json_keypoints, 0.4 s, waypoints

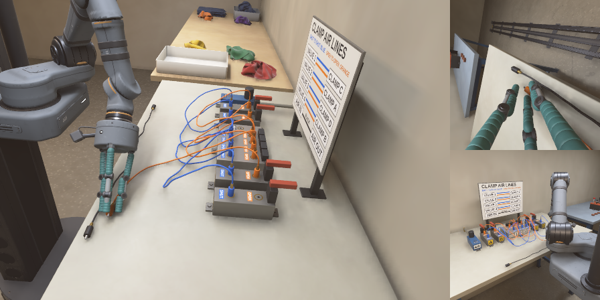R 369 -283 843, 5 -69 -72, -89 30 -35, 28. Base. Camera 603 -795 1362, 3 84 -54, 100 2 10
{"arm": {"points": [363.1, -200.2, 929.1, 389.9, -290.7, 851.2, 347.4, -276.2, 834.5]}, "base": [0.0, 0.0, 0.000]}

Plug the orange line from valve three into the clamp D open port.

{"arm": {"points": [363.0, -189.5, 925.6, 376.7, -275.6, 842.6, 358.9, -269.6, 835.8]}, "base": [0.0, -0.1, 0.000]}
